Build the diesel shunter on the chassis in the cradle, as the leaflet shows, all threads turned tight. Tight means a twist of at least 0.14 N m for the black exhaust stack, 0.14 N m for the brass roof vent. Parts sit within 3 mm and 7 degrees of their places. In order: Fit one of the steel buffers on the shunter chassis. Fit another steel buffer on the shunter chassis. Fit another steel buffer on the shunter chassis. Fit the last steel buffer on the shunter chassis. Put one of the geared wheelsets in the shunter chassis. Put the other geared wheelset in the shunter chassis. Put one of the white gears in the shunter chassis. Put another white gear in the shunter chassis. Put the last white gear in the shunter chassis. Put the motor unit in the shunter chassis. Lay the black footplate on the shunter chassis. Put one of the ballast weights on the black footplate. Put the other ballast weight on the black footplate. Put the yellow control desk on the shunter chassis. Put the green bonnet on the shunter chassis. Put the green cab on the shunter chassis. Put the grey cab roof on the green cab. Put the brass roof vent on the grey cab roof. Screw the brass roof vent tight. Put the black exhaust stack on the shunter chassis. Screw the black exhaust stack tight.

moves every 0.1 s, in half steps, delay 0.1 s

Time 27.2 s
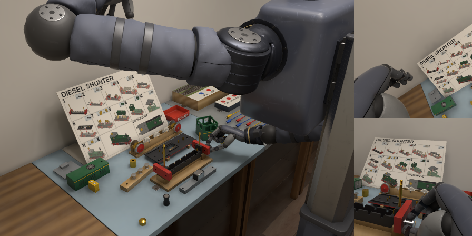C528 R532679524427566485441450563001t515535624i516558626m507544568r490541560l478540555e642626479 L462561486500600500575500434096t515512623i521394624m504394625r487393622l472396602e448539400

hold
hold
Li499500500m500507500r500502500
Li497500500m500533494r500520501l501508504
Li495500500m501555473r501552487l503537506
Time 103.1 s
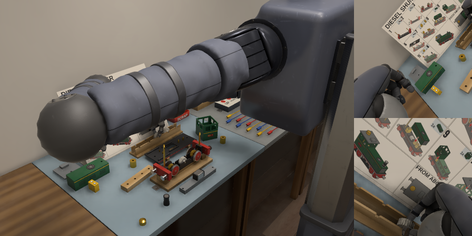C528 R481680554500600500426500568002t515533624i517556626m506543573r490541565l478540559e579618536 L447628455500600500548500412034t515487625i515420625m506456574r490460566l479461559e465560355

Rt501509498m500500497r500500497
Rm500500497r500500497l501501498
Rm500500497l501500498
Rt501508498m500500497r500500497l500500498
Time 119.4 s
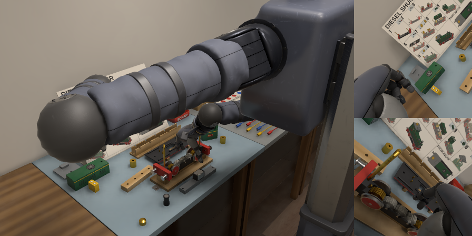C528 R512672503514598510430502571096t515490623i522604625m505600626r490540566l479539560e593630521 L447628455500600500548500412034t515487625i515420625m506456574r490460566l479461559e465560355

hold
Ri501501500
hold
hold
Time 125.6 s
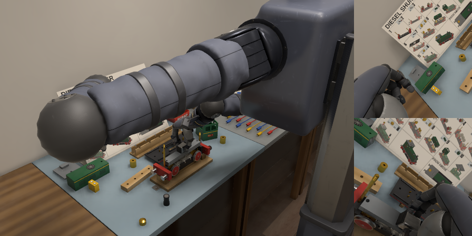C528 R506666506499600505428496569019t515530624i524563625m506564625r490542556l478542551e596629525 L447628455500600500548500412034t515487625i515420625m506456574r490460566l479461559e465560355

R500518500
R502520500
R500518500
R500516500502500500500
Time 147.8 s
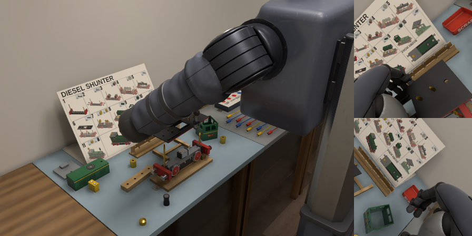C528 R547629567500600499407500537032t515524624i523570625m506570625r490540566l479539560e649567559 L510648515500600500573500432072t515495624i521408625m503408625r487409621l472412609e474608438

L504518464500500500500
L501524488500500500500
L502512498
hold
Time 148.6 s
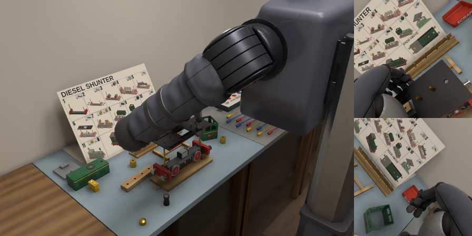C528 R547629567500600500407500537032t515524624i523570625m506570625r490540566l479539560e649567559 L511651510497600497571500430072t515495624i521408625m503408625r487409621l472412609e474609435

L500502502498502502500
L500514500
L500524498
L498526498
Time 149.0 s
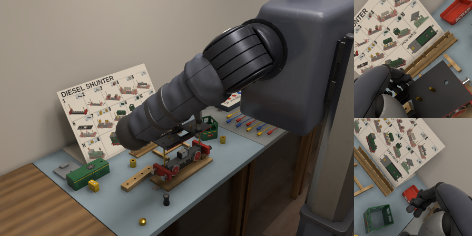C528 R547629567500600499407500537032t515524624i523570625m506570625r490540566l479539560e649567559 L511654511497600496571500429072t514496624i521409625m504408625r488408621l472412609e475610435

L498522498t501469497
L500520498e500502498
L500520500e500500498
L500512500
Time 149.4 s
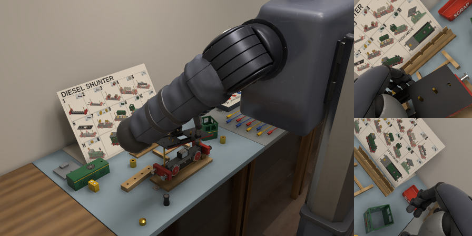C528 R547629567500600499407500537032t515524624i523570625m506570625r490540566l479539560e649567559 L511658511496600496571500429071t513496624i521409625m504410625r488408621l472411609e475611434

Lt502469496m500507499l500501500
hold
hold
L500496498507498495500t503470497r500506501
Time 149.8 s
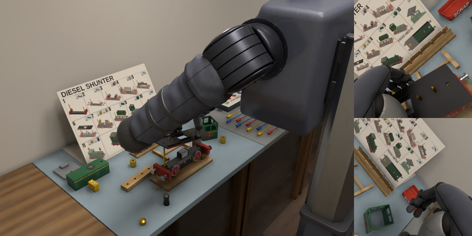C528 R547629567500600499407500537032t515524624i523570625m506570625r490540566l479539560e649567559 L511659511496600496571500429070t514494624i521409625m504410625r488408621l472411609e475611434

L500486498513496491500
L498480498515496492500
L498480498515498492500
L500480498515498492500
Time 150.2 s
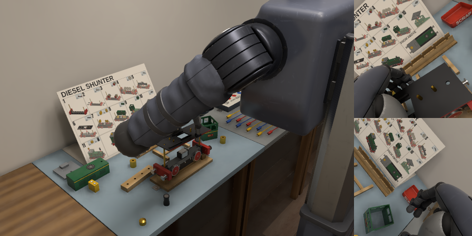C528 R546629567500600499407500537032t515524624i523570625m506570625r490540566l479539560e649567559 L511655511502600507572503431070t515495624i521409625m504409625r488409622l473412609e474611429

L500480498513498491500r500504500
L500488498
L500496498
hold
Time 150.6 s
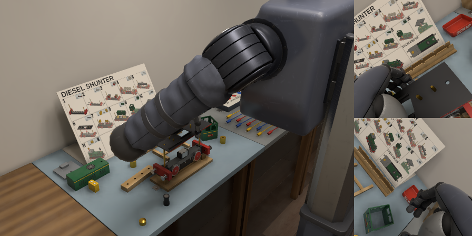C528 R547629567500600499407500537032t515524624i523570625m506570625r490540566l479539560e649567559 L511653511506599512573504432070t515494624i521409625m504409625r488408622l473412609e472611426

hold
L500504500498500502500
L500508500498500504500
L502510500497500506500
L502510500495500506500
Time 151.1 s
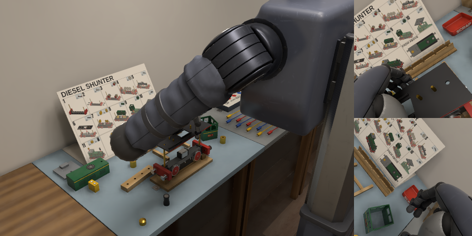C528 R547629567500600499407500537032t515524624i523570625m506570625r490540566l479539560e649567559 L511654511504599511573505431070t515494624i521409625m504409625r488408622l473412609e473611427

hold
L500502500
L500510498
L500518498e500502498
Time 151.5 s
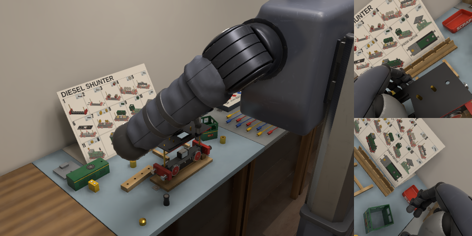C528 R547629567500600499407500537032t515524624i523570625m506570625r490540566l479539560e649567559 L511656511502600509572505431070t515494624i521409625m504409625r487408622l473412609e474612428

L500522500e500502500
L500520500
L502514500t503470497r500505500l499502501
L500504500
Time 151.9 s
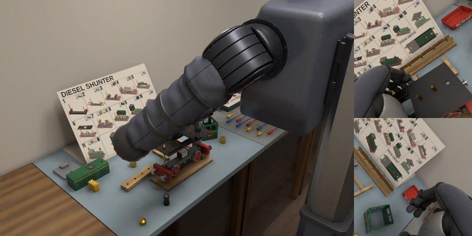C528 R547629567500600499407500537032t515524624i523570625m506570625r490540566l479539560e649567559 L511660511502600509572505431070t515494624i521409625m504409625r487408622l473411609e474613427

hold
hold
hold
L502502498502502500500
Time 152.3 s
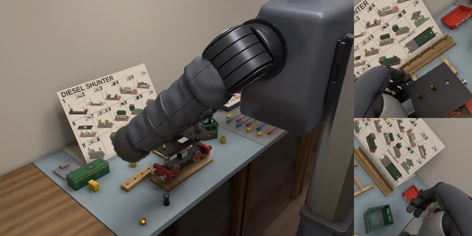C528 R547629567500600499407500537032t515524624i523570625m506570625r490540566l479539560e649567559 L511660511502600509572505431070t516494624i521409625m504409625r487409622l472412609e474613427

L502504496502504500500
L502508496502504500500
L500510498
L500508500500498500500
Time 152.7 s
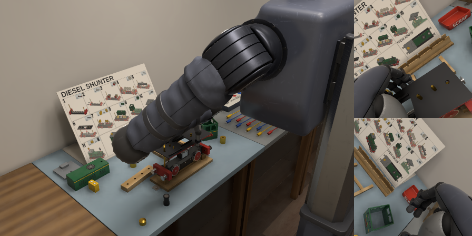C528 R547629567500600499407500537032t515524624i523570625m506570625r490540566l479539560e649567559 L511662510502599511570506429070t516494624i521409625m504409625r487409622l472412609e474613426

L498504502500496500500t500471497i499518500m500508500l501500500
L498504502500496500500
L498504502500496500500
L498504502500496500500
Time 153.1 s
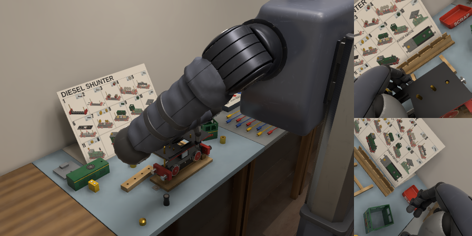C528 R547629567500600499407500537032t515524624i523570625m506570625r490540566l479539560e649567559 L511663511502599510572506431070t515494624i521409625m504410625r487409622l473412609e475613426

L498504502
L500508500500500500500
L500514498500502500500
L500520498
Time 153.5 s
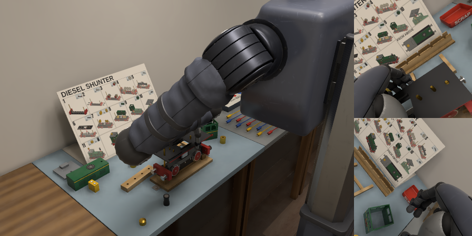C528 R547629567500600499407500537032t515524624i523570625m506570625r490540566l479539560e649567559 L511665511502599511572506431070t515495624i520409625m504410625r487409622l473412609e475614426

L500526498
L500530498e504504500
L500532500i500517500r501506500l499501500
L500524500
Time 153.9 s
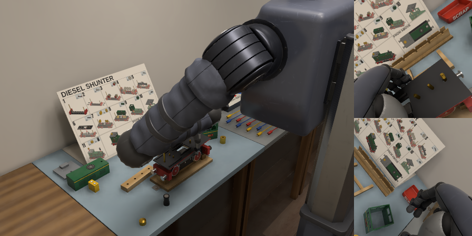C528 R547629567500600499407500537032t515524624i523570625m506570625r490540566l479539560e649567559 L511672511502599510572506431067t515493624i520410625m504412625r487409622l473412609e476615425

L500518498
L500518500
L500516500
L500508500
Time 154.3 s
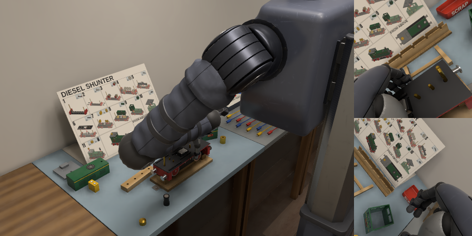C528 R547629567500600499407500537032t515524624i523570625m506570625r490540566l479539560e649567559 L511676510502599510572506431067t515493624i521409625m504412625r488409621l473412609e478616425

L500504500
hold
hold
L500504500498500502500
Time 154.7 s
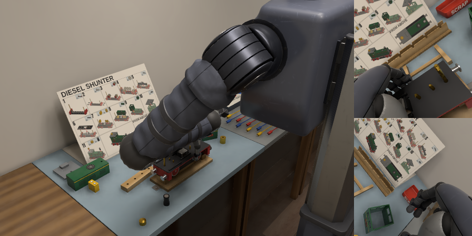C528 R547629567500600499407500537032t515524624i523570625m506570625r490540566l479539560e649567559 L511676510502599510572506431067t515493624i521409625m504412625r488410621l473411609e478617425

L502506500498500504500
L502504500498498502500
hold
Li500517500l500503501
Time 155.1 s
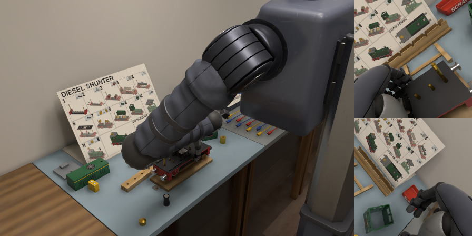C528 R547629567500600499407500537032t515524624i523570625m506570625r490540566l479539560e649567559 L511677511499600508572506431067t515493624i521409625m504412625r488409621l473412609e479617426

hold
Lt501479498i500513500m500504499r500504500l500502501
Lt500493500i500504500m500501500r500501500l500501500
Lt500501500i500499500m500499500r500499500l500499500
Lt500502500i500498500m500498500r500498500
Lt500503500i500497500m500497500r500497500l499496499
Lt500503500i500496500m500496500r500496500l499496499
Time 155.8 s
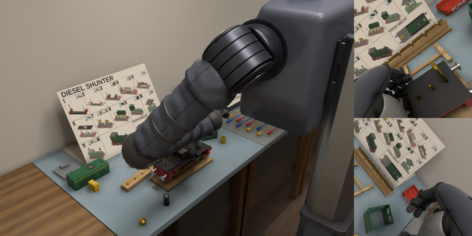C528 R547629567500600499407500537032t515524624i523570625m506570625r490540566l479539560e649567559 L511677510500600508572506431072t515496624i521407625m504410625r488407621l473410609e479617426

Lt500510500i500494501m500492500r500493500l499490496
Lt500508500i500495500r500496500l499492497
Li500499500l500495498
hold
